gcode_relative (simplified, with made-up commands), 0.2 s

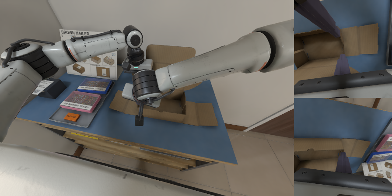R 424 115 96, 44 24 -87, -2 97 26, 0. L 521 125 94, 3 -9 -100, -2 100 -9, 0. Base. Head 12 50. Camera 145 16 479, 63 13 -77, 21 -98 0

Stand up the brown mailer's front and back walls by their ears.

T1 G91 G1 X8.1 Y-0.3 Z-1.4 A0.0 B-0.3 C-0.1 S0.0
T2 G91 G1 X-14.3 Y0.0 Z-4.3 A0.0 B0.3 C0.1 S0.0
